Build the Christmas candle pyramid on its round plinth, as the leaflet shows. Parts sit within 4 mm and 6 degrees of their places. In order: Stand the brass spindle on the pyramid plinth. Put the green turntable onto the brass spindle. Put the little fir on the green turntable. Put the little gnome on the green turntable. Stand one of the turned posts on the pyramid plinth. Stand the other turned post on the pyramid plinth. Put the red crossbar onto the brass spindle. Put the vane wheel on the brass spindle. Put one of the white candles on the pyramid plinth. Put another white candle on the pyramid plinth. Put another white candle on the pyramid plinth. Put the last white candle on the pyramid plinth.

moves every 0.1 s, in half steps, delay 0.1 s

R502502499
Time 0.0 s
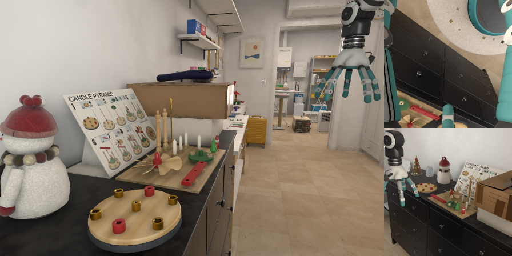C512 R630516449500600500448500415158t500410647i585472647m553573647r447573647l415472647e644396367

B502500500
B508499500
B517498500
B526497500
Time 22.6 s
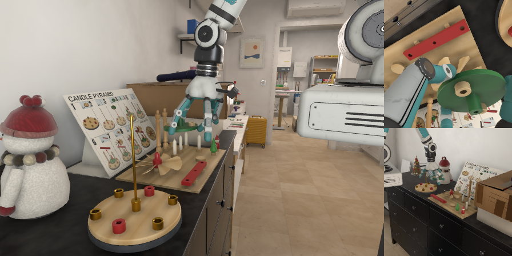C512 R506534412490600502402490519103t500503640i603467636m554569647r446569647l397467636e573394388

R462436425498496501500
R461436426498496501500
R458440423498496501500
R457444421498496501500
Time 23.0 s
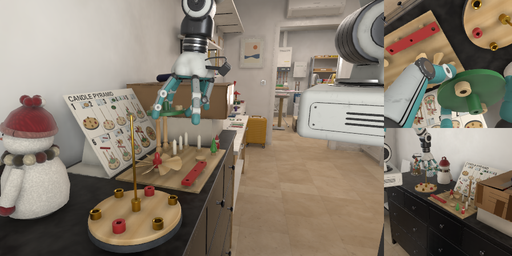C512 R497520396490599502402489516103t500503640i603467636m554569647r446569647l397467636e580393382

R455454420498496501500
R457468421498496501500
R461492426
R467512436
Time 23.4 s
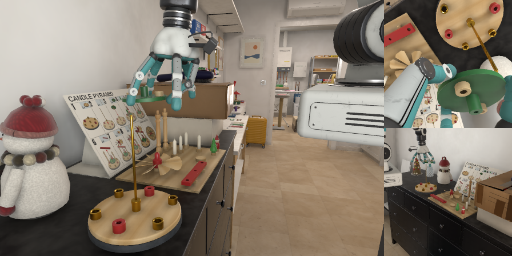C512 R487513379489599502402489514103t500503640i603467636m554569647r446569647l397467636e577393379

R480526454
R489528472
R497518487
hold
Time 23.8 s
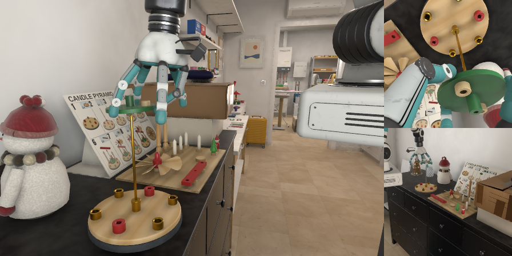C512 R484518371489599502402489514103t500503640i603467636m554569647r446569647l397467636e571395378

R504502502
hold
hold
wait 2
R503500503
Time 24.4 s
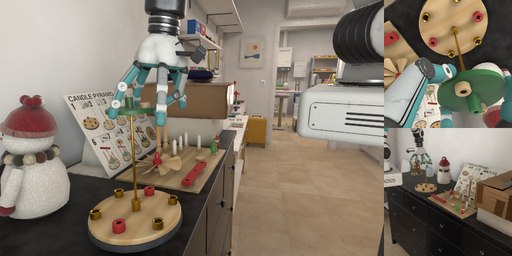C512 R484518371489599502402489514103t500503640i603467636m554569647r446569647l397467636e571395378

hold
hold
R503500500501500502500
hold
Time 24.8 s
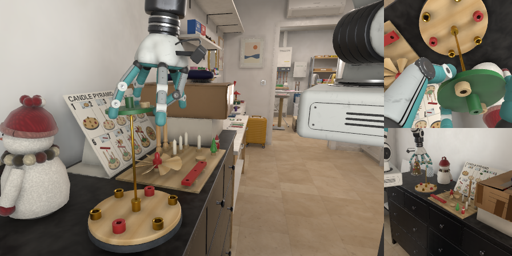C512 R484518371489599502402489514103t500503640i603467636m554569647r446569647l397467636e571394378

R504504502501500504500
R505508503499500508500
R505510503499500508500
R505508503
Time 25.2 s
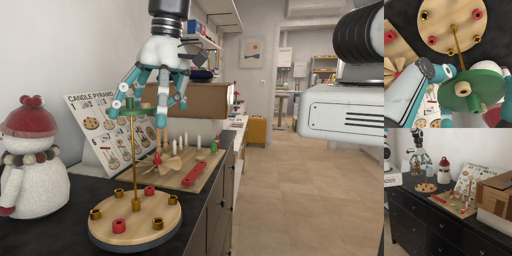C512 R484519372485599502402485514103t500503640i603467636m554569647r446569647l397467636e573394378

R504508502501500502500
R501510502
R501512502
R504514502
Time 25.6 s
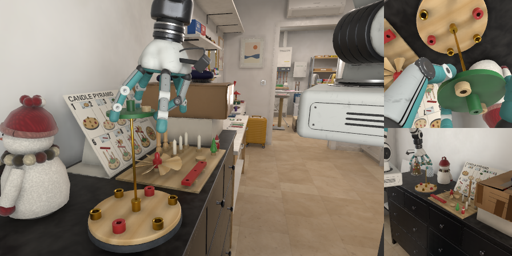C512 R484521372484599502402484514103t500503640i603467636m554569647r446569647l397467636e572394378

R504516502
R503516500
R503512500
hold
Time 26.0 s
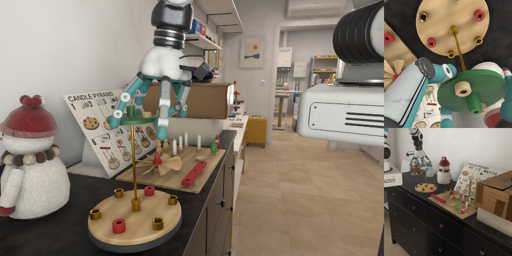C512 R484524372484599502402484514103t500503640i603467636m554569647r446569647l397467636e570395377

hold
hold
R501516502
R501534502
R501550502
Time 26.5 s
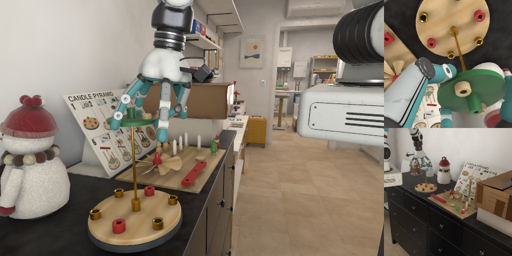C512 R484526372484599502402484514103t500503640i603467636m554569647r446569647l397467636e567396377

R501560502
R503564503
R504564502
R504566502
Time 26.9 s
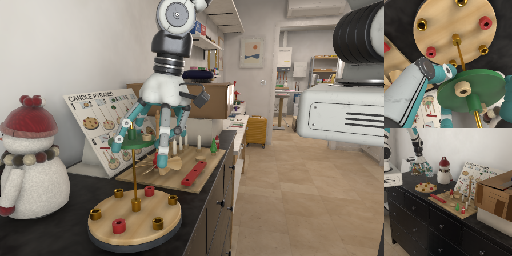C512 R484539372485599503402484514103t500503640i603467636m554569647r446569647l397467636e557400376

R503566500
R501564502
R501564502
R504564502
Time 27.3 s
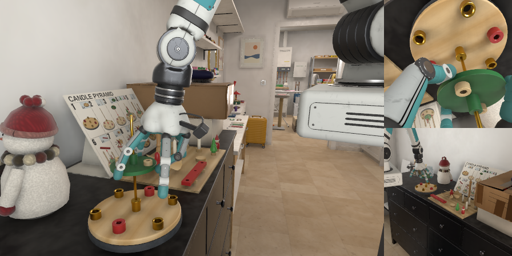C512 R484553372485599503402484514103t500503640i603467636m554569647r446569647l397467636e546407375

R503564500
R503556500
R503548500
R504532502
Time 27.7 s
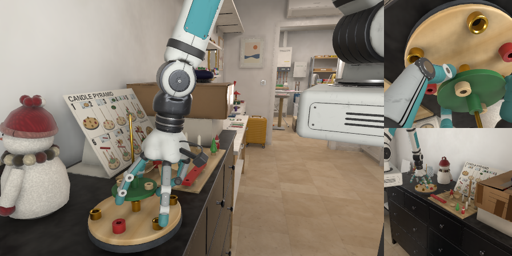C512 R484566372485599502402484514103t500503640i603467636m554569647r446569647l397467636e536414374

R504518502
hold
R503504500
hold
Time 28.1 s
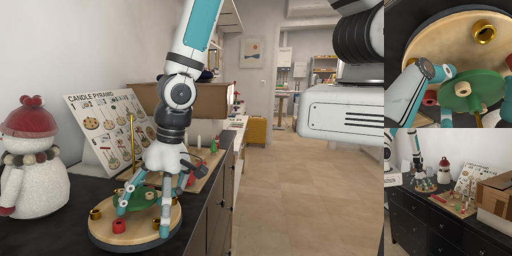C512 R484569372484599502402484514103t500503640i603467636m554569647r446569647l397467636e535415374

hold
Rt500493505m504506497r495507497
Rt500488508m507510494r492512493
Rt500483510m508511494r492512493
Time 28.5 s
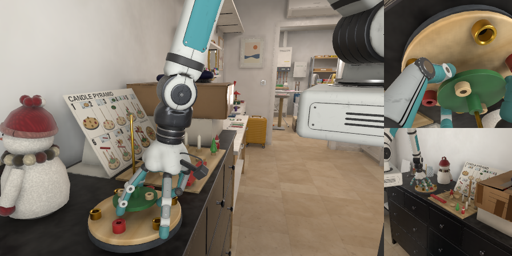C512 R484569372484599502402484514109t500498644i603467636m557573645r443573645l397467636e535415374

Rt500495503m507510494r493511493
Rt500502498m503507496r497506496
Rt500506496m499503499r500503499
Rt500504497m498501500r502500501
